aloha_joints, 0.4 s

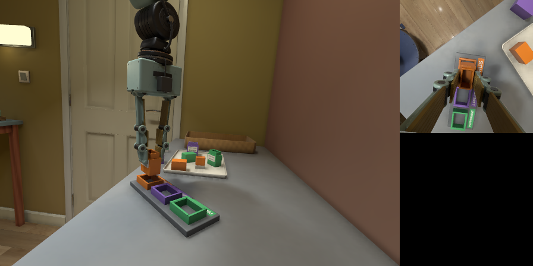R joints -6 35 116 0 29 -82, 702 70 106, 0 0 -100, 100 -3 0, 34. Torso joints 143. Base. Camera 441 -385 252, 69 71 -15, 72 -69 8
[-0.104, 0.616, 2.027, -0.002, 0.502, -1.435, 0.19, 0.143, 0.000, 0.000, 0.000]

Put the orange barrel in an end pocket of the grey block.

[-0.103, 0.643, 2.035, -0.001, 0.467, -1.436, 0.14, 0.143, 0.000, 0.000, 0.000]
